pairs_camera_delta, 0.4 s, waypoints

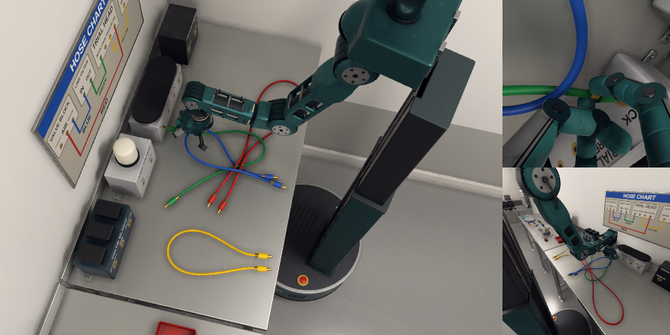R -235 -122 1589, -56 24 79, -80 -42 -43, 20, tips 0 29 105, 10 6 150, -11 6 150. Base. Camera 1440, 5 -43 -90

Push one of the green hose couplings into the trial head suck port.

position x=-14 y=-4 z=-2 grip=-15 index index_x=-16 index_y=-9 index_z=-9 middle middle_x=+13 middle_y=-7 middle_z=-8 | base forward=+0 left=+0 turn_left=+0.0
